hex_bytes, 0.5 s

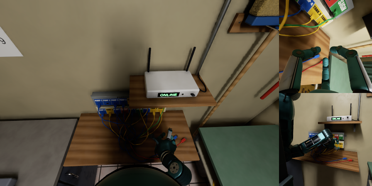R 160 646 289, 34 44 83, 90 -42 -14, 32, tips 0 -24 152, 21 12 152, -21 12 153. Base. Camera 1678, 0 73 68, 100 0 0

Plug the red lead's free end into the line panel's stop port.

3CCA5A9EC78248A989C7D800800800800800800800800800800800800
